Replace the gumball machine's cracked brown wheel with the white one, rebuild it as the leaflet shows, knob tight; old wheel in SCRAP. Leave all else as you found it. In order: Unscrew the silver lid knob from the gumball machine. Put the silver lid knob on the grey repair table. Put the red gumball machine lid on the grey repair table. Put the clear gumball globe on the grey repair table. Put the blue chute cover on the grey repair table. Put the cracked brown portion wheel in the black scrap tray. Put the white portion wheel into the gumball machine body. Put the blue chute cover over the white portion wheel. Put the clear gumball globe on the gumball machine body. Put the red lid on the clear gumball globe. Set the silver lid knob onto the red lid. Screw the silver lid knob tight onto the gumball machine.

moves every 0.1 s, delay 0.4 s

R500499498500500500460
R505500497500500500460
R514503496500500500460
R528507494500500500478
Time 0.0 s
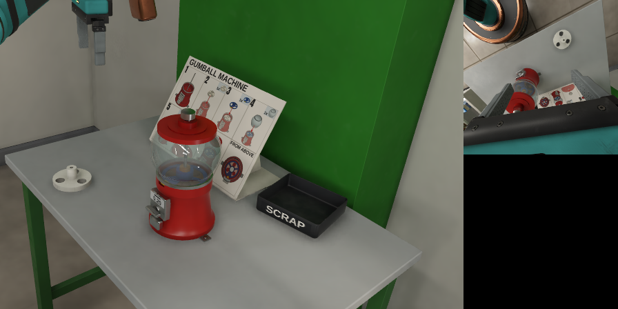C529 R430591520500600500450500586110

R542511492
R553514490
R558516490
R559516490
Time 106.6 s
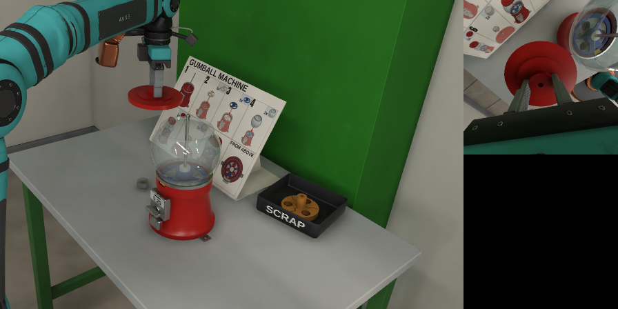C529 R464620547500600500532500405041

R531494449
R525507458
R516517473
R508519486
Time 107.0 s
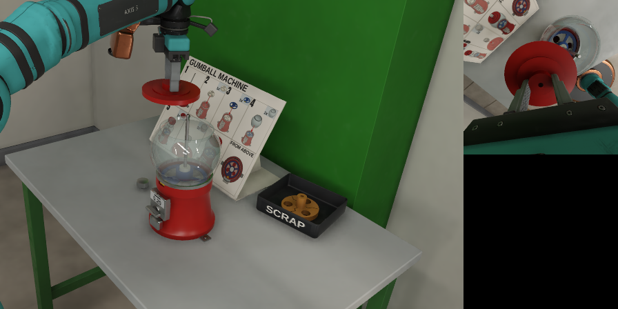C529 R475609529500600500532500405041

R502513495
R500506498
hold
hold
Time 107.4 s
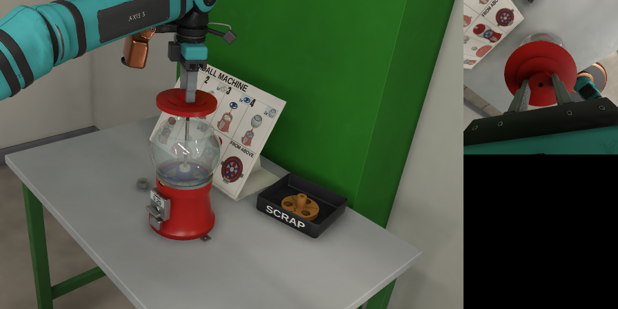C529 R485609514500600500532500405041

hold
R500503499
R500509499501500500500
R499514499
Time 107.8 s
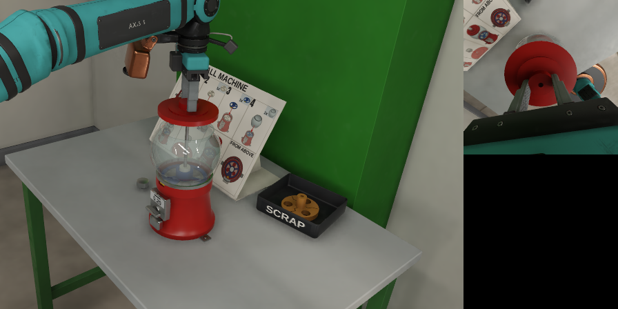C529 R486613513500600499532500405041

R499515499
R499516499
R500515499
R500514499
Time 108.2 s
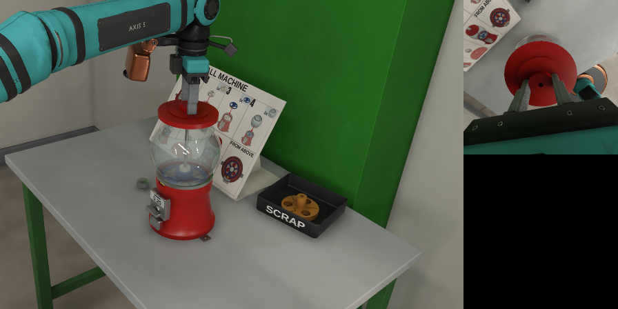C529 R486616513500600500532500405041

R499512499
R499507499
hold
hold
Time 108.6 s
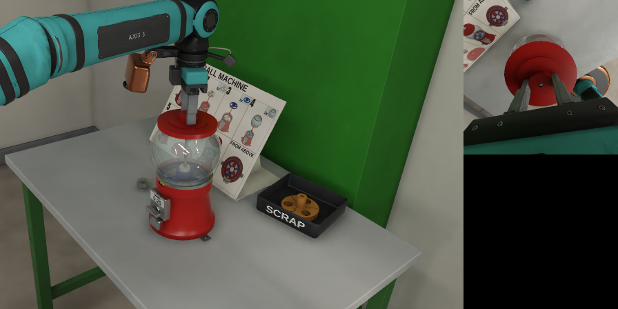C529 R486622513500600500532500405041

hold
R500500499500500500525
hold
hold
hold
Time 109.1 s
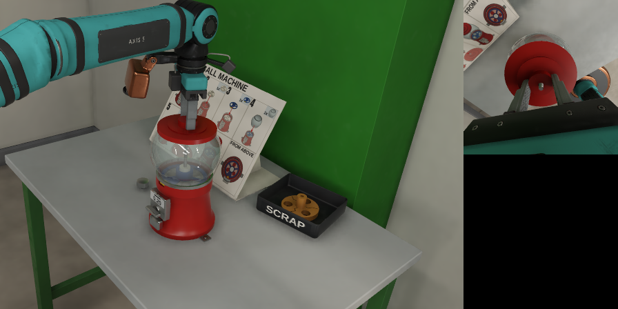C529 R485624513500600500532500405041

R499493498
R499482498
R498470500
R496462503
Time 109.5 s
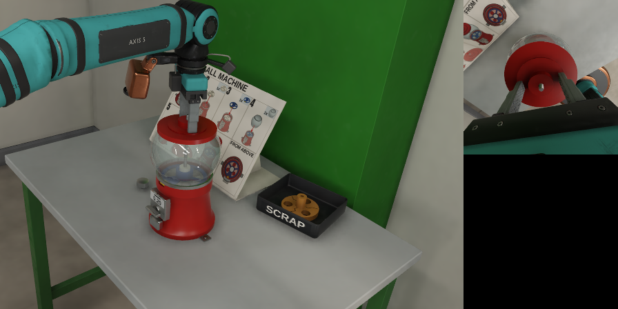C529 R486625513500600500532500405066

R489466512500501500500
R477477525500502500500
R467495537500503500500
R460511544500504500500
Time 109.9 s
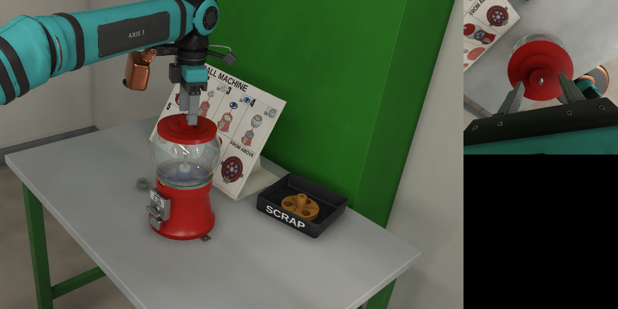C529 R485618513500600500532500405066

R460524544501504500495
R463535541501505500500
R467544536501505501500
R471551530500505501500
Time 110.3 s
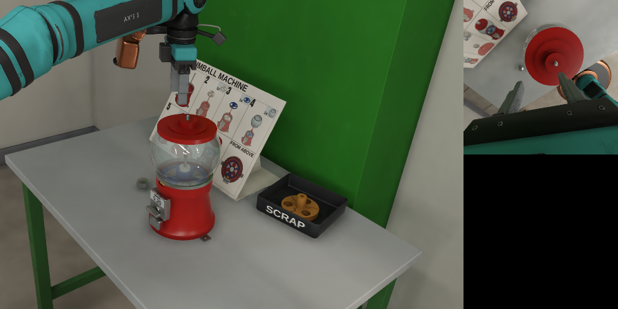C529 R477612522500600500530500405066

R476556525501504501500
R480560521501504500500
R484562516501504500500
R487564512500505500500
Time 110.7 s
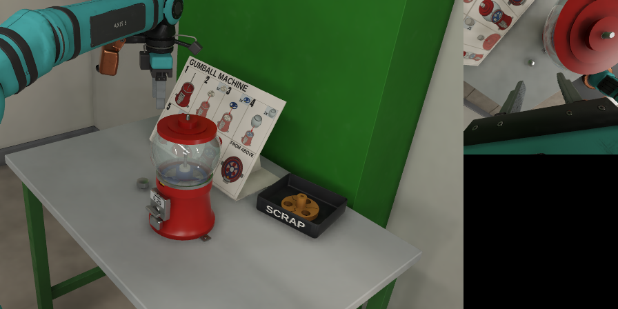C529 R465625536500600500524500403061

R490566509501505501500
R493566506501505501500
R495564503501504500500
R497560502500503500500
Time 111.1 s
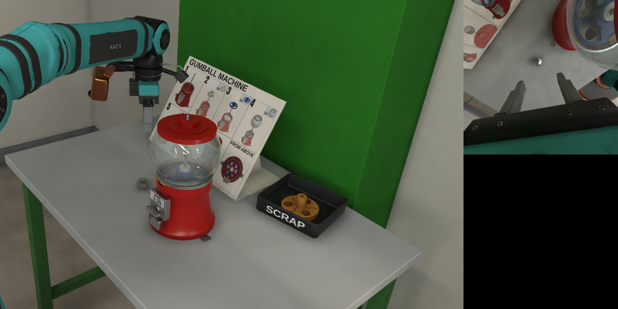C529 R458646544500600500519500402061

R498551500500502500500
R499538500
R499523498
R499511499
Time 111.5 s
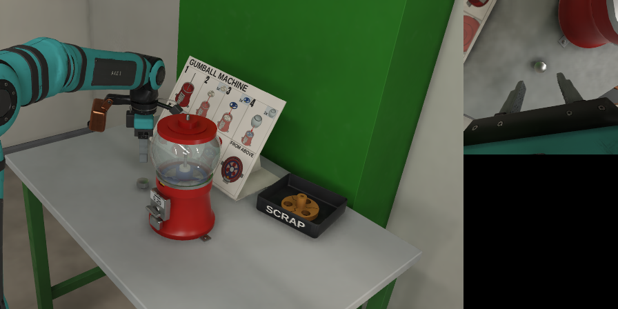C529 R455669546500600500513500401061

hold
hold
hold
R500507499
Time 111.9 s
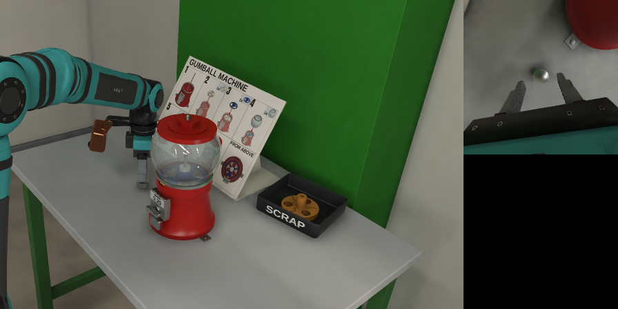C529 R455683547500600500512500401061

R500515499
R500521499
R500518499
R500511498
hold
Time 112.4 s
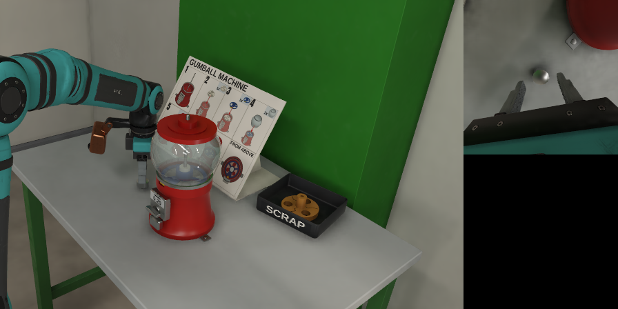C529 R455684547500600500512500401061

R500500499
R499499499501501500460
R499499499500501500460
R499498499500500500460
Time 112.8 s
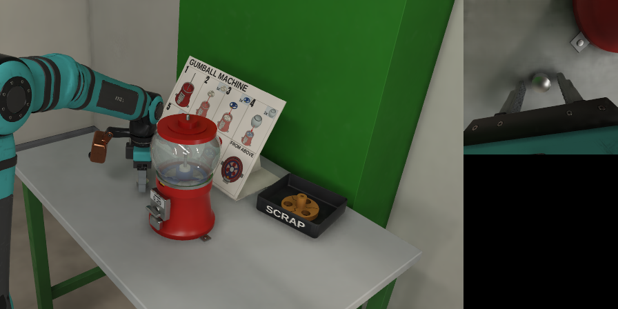C529 R455691547500600500512500401061

R500498499500500500490
R500497499500500500490
R500488499500500500490
R500476499
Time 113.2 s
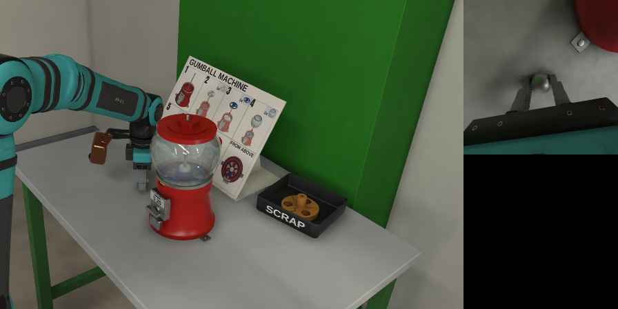C529 R455691547500600500511500401033

R500458499501499500500
R500445498500498500500
R501436498500495500500
R502434497500492500500
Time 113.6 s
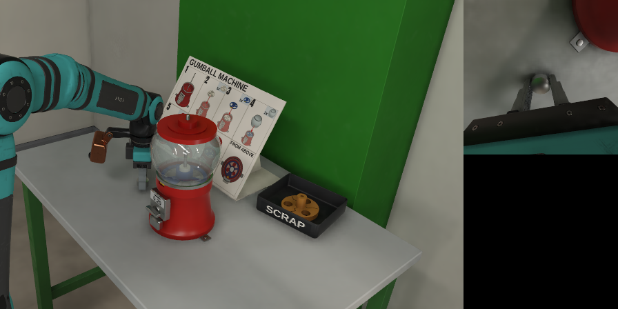C529 R455690547500600500511500401033

R503433495500489500500
R505433492500487500500
R507434490500487500500
R509435487500487499500
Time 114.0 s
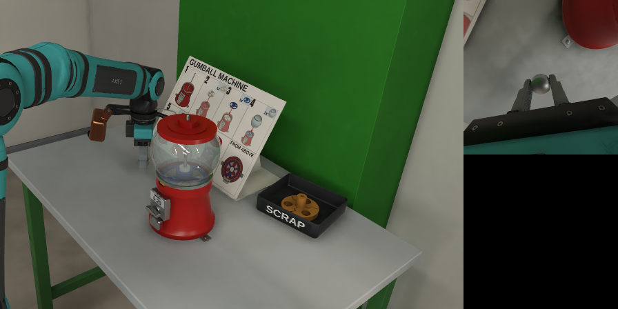C529 R455671546500600500515500401033

R512436484500487499500
R516438480500486499500
R520441475500487500500
R524445471500487500500
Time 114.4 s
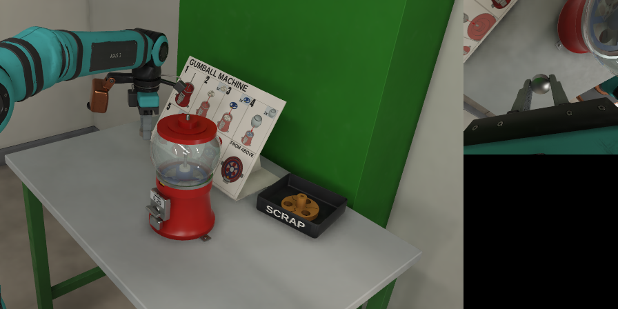C529 R457648544499600500530501405033

R528452465499487500500
R532458461499486499500
R536467456499487499500
R538476454500488499500
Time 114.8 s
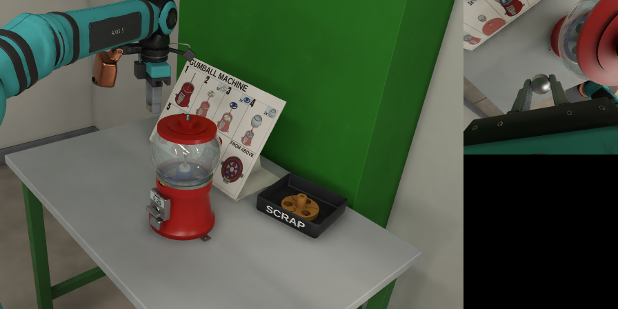C529 R463627537500600501545501411033

R536491457500490500500
R531503463500492500500
R520513475
R511516486499498499500
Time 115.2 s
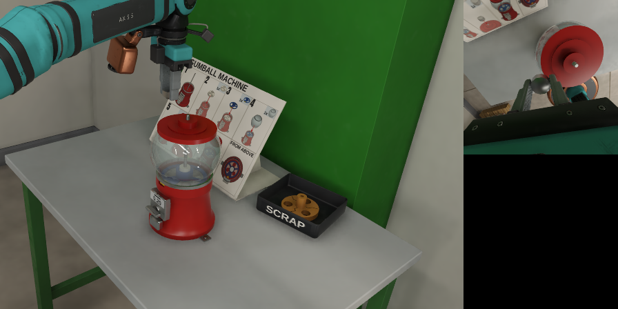C529 R475613524500600500559501420033

R503512495
hold
hold
R500499499
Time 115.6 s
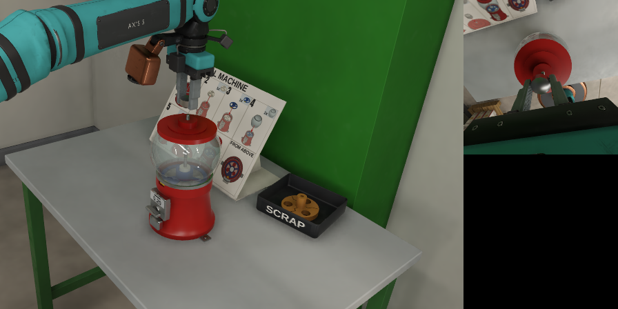C529 R485614513499600501567501425033

hold
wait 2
R499503499
R499506499
R499509499
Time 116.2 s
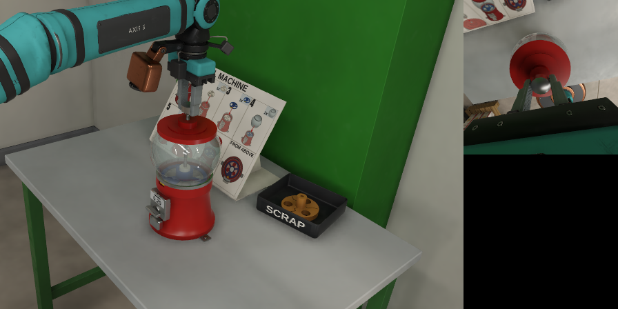C529 R486616512500600500567500425033

R499508499500504500500
R499505499500523500500
R500502499500545500500
R500501499500560500500
R500501499500566500500
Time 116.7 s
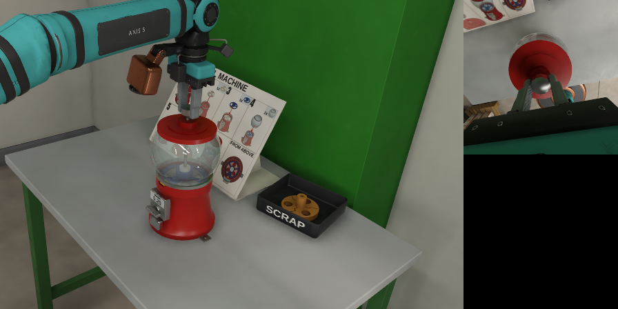C529 R486618512500600500567500425033

R500501499500567500500
R500501498500568500500
R500501498500568500500
R500501498500568500500
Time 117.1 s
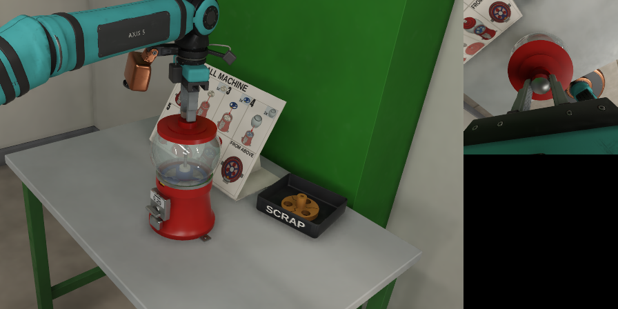C529 R485620512500600500530500404033

R500501498500567500500
R500500498500567500500
R500500498500567500500
R500500498500568500500
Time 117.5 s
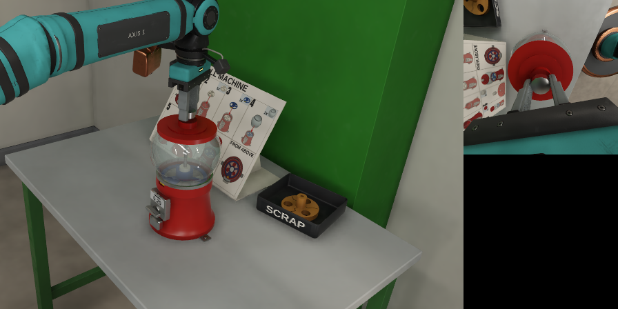C529 R485620512500600500450500413033

R500500498500568500500
R500500498500568500500
R500500498500568500500
R500500498500568500500
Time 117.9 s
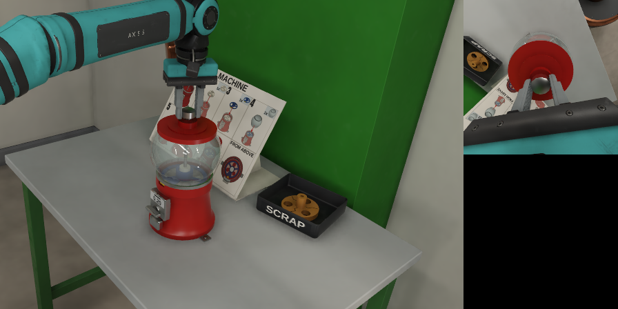C529 R485620513500600500403500477033

R500500498500567500500
R500500498500567501500
R500500498500567501500
R500500498500568500500
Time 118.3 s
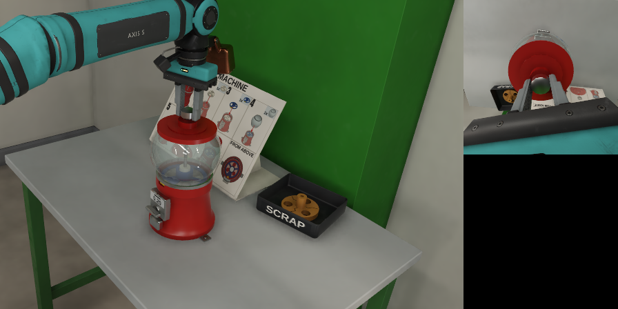C529 R485620513500600500417500556033

R500500498500568500500
R500500499500568500500
R500500499500568500500
R500500499500568500500
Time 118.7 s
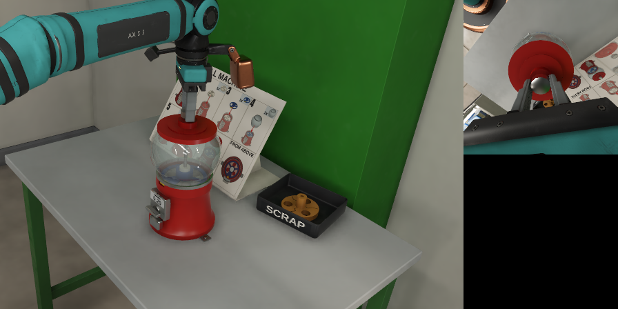C529 R485620512500600500484500599033

R500500499500567500500
R500500499500567500500
R500500499500567500500
R500500499500564500500
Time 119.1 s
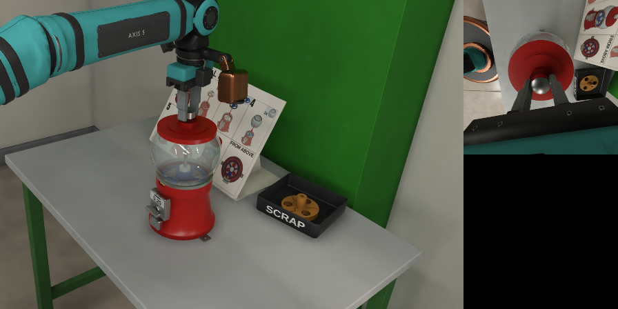C529 R485620512500600500562500578033

R500500499500545500500
R500500499500523500500
hold
hold
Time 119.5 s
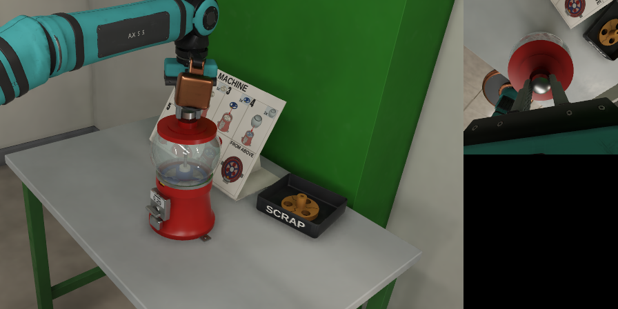C529 R485620512500600500600500508033

hold
R500500499500500500513
hold
hold
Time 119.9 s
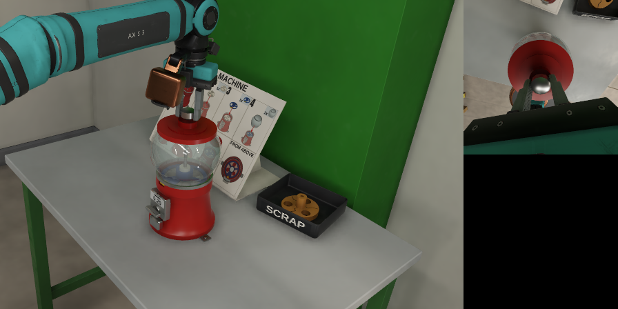C529 R485620512500600500595500469033

hold
R499498498500497500500
R499498498500478500500
R499499499500456500500
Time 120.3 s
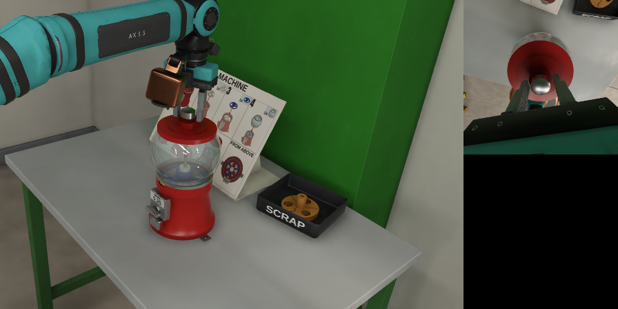C529 R486620513500600500595500469046

R499499499500439500500
R500499499500434500500
R500499499501433500500
R500499499501433500500
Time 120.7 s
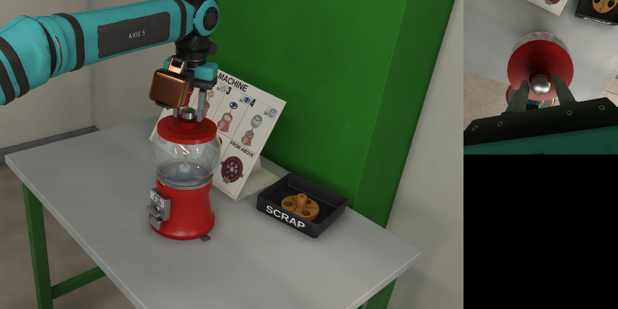C529 R485620512500600500598500483046

R499499499501433499500
R499498499500433499500
R499498499500433499500
R499499499500433500500
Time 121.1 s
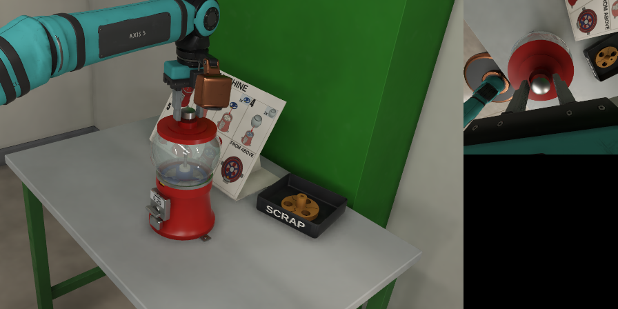C529 R486620512499600500581501558046

R500499498501433500500
R500499498501433500500
R500498498501433500500
R499499499501433500500
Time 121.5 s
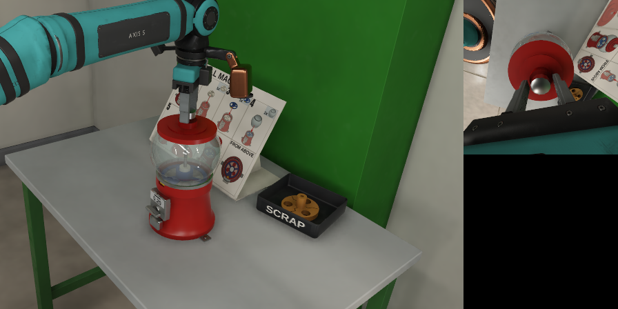C529 R485620513500600500512500599046

R499499499500433500500
R499499499500433500500
R500498499500433500500
R500498499501433500500
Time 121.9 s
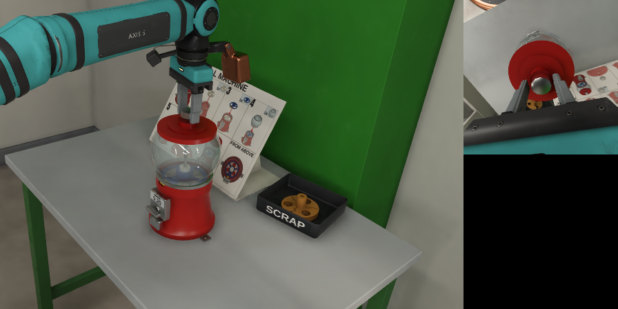C529 R486620512500600500435500576046

R500499499501433500500
R499499498500433500500
R499499498500433500500
R499499499500433500500
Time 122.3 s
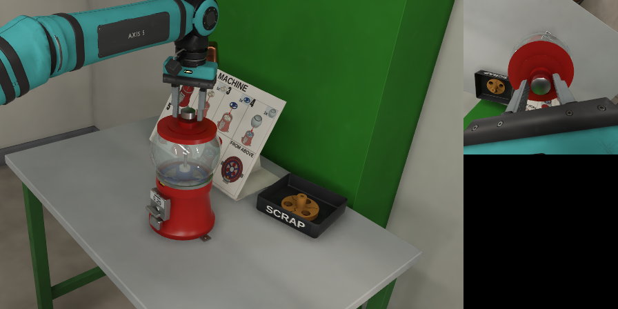C529 R485620512500600500400500505046

R500499499500433500500
R500499499500433500500
R500498499500433500500
R499498499499433500500
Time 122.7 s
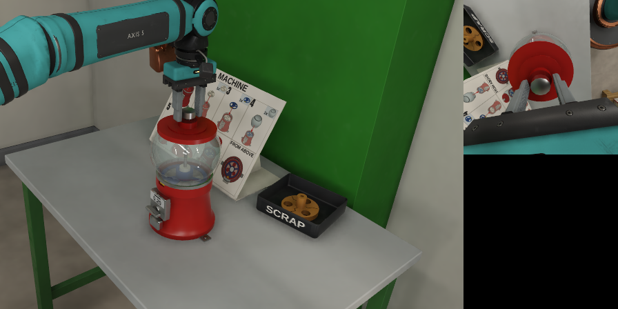C529 R485620512500600500429500430046

R499498499499433500500
R499499499499437500500
R500499499500456500500
R500499499500478500500
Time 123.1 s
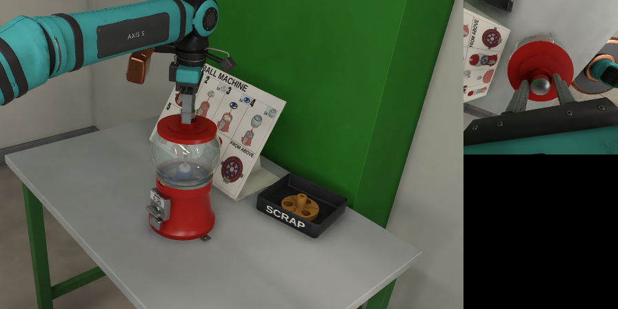C529 R486620512500600501503501400046

hold
R499499499500500500460
R499499499500501500460
R499499499500500500460
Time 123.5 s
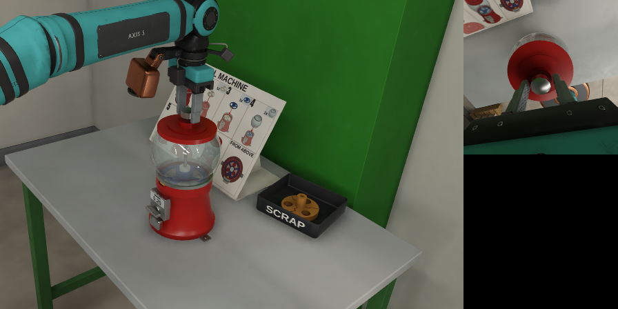C529 R486620512500600500565500424046

R500499499500500500500
hold
hold
R499499498500500500460
R499499498500500500490
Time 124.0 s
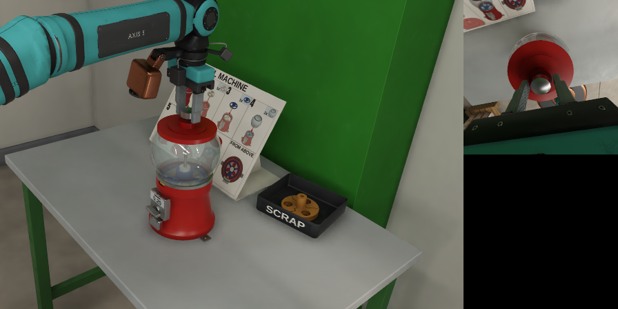C529 R485620512500600500567500425046

R499499498500504500490
R499499498500523500490
R499499498500545500500
R499499498500560500500
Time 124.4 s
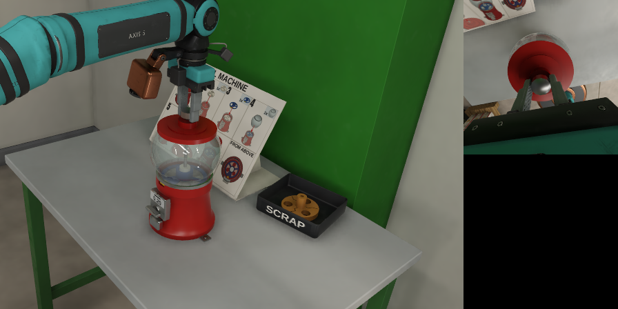C529 R486620513500600500567500425033

R499498498500566500500
R499498498500567500500
R499498498500568500500
R499498498500568500500
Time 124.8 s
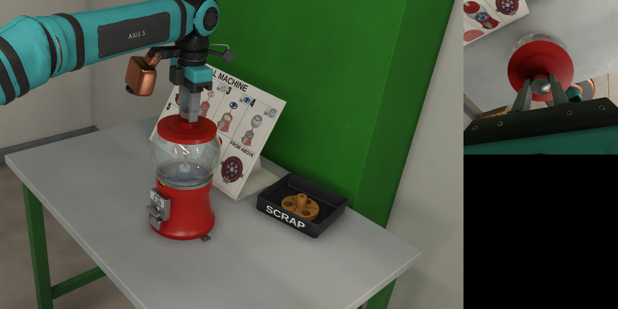C529 R486620513500600500548500412033

R499498499500568500500
R499498499500567500500
R499498499500567500500
R499498499500567500500
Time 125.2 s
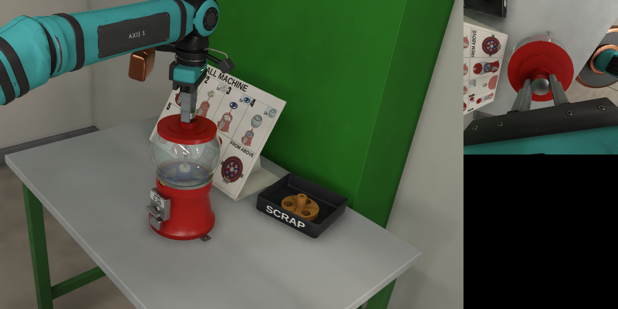C529 R486620512500600500469500405033

R500498499500567500500
R500498499500567500500
R500498499500567500500
R500498499500567500500
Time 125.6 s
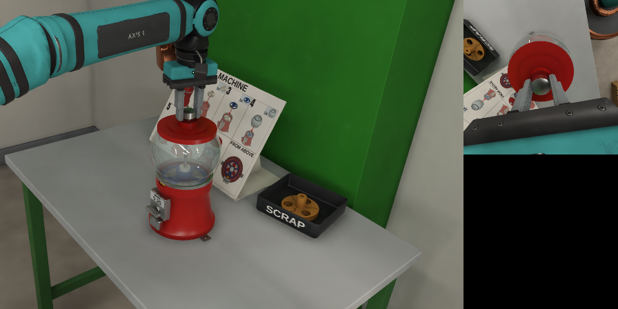C529 R485620512500600500409500458033

R500498499500567500500
R500498499500567500500
R500498499500567500500
R500498499500567500500
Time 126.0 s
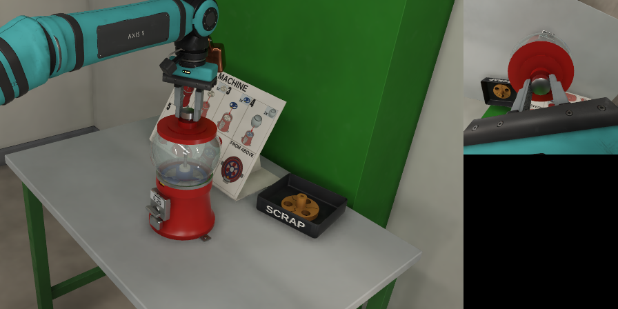C529 R485620512500600500408500538033

R500498499500567500500
R500498499500567500500
R500498498500567500500
R500498498500567500500
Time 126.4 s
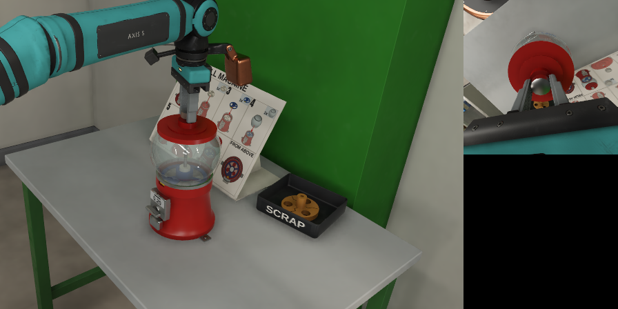C529 R485620512500600500465500594033

R500498498500567500500
R500498498500567500500
R500498498500567500500
R500498498500567500500
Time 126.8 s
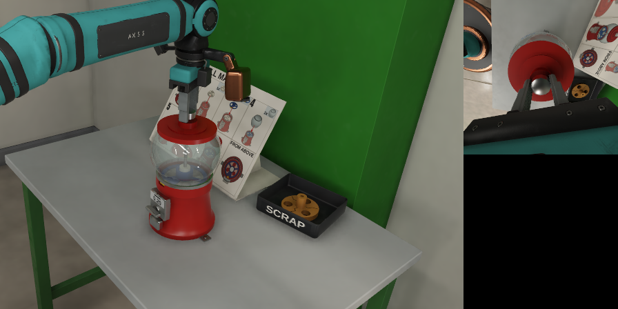C529 R485620513500600500545500589033

R500498498500563500500
R500497498500544500500
R500497498500523500500
hold
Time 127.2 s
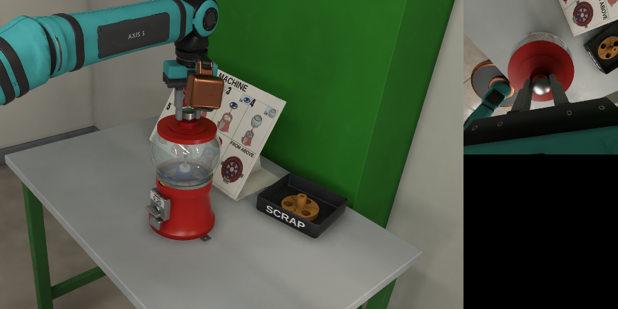C529 R485620513500600500596500528033

hold
hold
R500497498500499500513
hold
